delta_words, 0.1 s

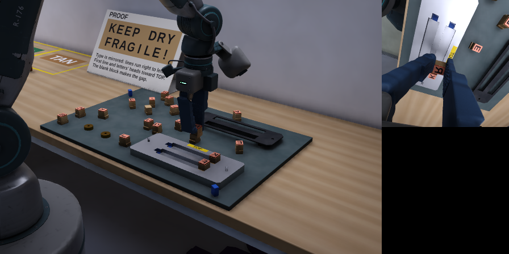R 19 424 945, -1 100 1, 53 0 85, 20. Base. Camera 523, 1 41 91, 100 -1 0

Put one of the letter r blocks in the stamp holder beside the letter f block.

R right 3 down 9 near 48 cw 5 close 20
